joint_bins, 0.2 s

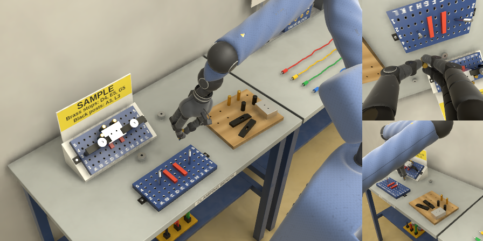R joints 120 22 -106 125 -65 3 117, 639 51 997, 27 16 -95, 21 95 22, 0, tips 0 -12 176, 15 7 178, -15 10 178. Torso joints 598. Base. Camera -259 766 2155, 57 -44 -70, -61 -79 1

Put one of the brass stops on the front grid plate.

120 113 129 112 129 146 132 0 128 128 128 128 128 128 128 128 128 127 128 128 128
